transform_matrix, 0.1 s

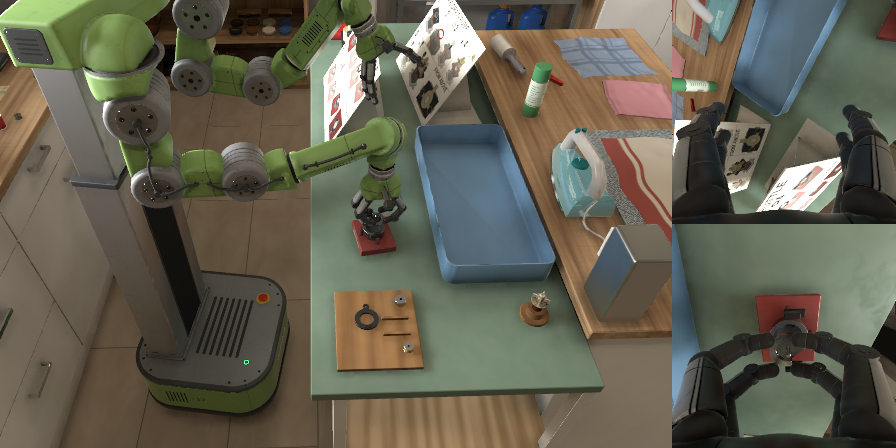R 526 -39 70, 0 0 -100, -95 -31 0, 16, tips 18 -16 131, 18 15 131, -18 14 130, -18 -13 130. L 537 244 289, 50 5 -87, -72 -53 -45, 126, tips 18 74 147, 18 -74 147, -18 -74 147, -18 74 147. Camera 535 -984 1026, -8 69 -72, 99 12 0
right matrix: 0.314 -0.949 -0.002 0.526 -0.949 -0.314 0.000 -0.039 0.000 0.002 -1.000 0.070; gripper: 0.016; thumb: 0.018 -0.016 0.131; index: 0.018 0.015 0.131; middle: -0.018 0.014 0.130; ring: -0.018 -0.013 0.130
left matrix: 0.478 -0.723 0.499 0.537 -0.849 -0.527 0.050 0.244 0.226 -0.447 -0.865 0.289; gripper: 0.126; thumb: 0.018 0.074 0.147; index: 0.018 -0.074 0.147; middle: -0.018 -0.074 0.147; ring: -0.018 0.074 0.147

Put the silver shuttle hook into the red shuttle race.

right matrix: 0.314 -0.950 -0.002 0.525 -0.950 -0.314 0.000 -0.039 0.000 0.002 -1.000 0.064; gripper: 0.001; thumb: 0.018 -0.013 0.129; index: 0.018 0.009 0.127; middle: -0.018 0.010 0.128; ring: -0.018 -0.008 0.127
left matrix: 0.478 -0.723 0.499 0.537 -0.849 -0.526 0.051 0.244 0.226 -0.448 -0.865 0.289
